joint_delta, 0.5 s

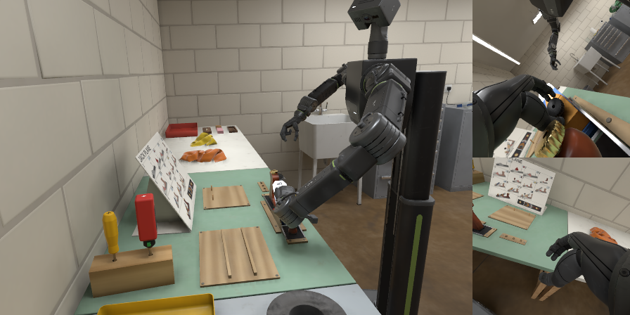R joints 51 102 -84 138 52 -23 58, 348 -282 1027, -3 38 -93, 100 9 0, 32, tips 12 17 104, 20 62 105, 5 62 106, -8 34 56, -18 34 49. L joints 41 68 -88 83 -3 65 33, 373 244 919, 18 -68 -71, 7 73 -68, 40, tips 13 -13 104, 20 -66 105, 5 -66 105, -8 -34 55, -18 -33 50. Torso joints 843. Base. Camera 381 1232 1357, 15 -95 -27, -99 -14 -3

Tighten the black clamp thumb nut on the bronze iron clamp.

R500498501499501499500501t499500500i500500500m500500500r500500500l500500499 L403565525622760310588489t500495500i500507500m500506500r500500500l500500500
